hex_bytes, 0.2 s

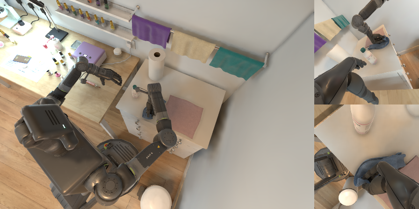R -9 1039 389, -16 62 -77, 12 79 61, 0, tips 14 39 125, 25 52 126, 4 55 125, -12 44 120, -28 49 110. L -255 966 577, 18 98 -1, -98 18 6, 96, tips 15 12 123, 21 -106 124, 4 -106 125, -13 -107 122, -28 -104 102. Base. Camera 1397, 4 91 41, 100 -5 0

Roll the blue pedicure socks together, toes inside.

800800800800800800FFF8008008008008008008008008008008008008008008008037FD7FF800800800000800800800800800800800800800800800800800800800800800800
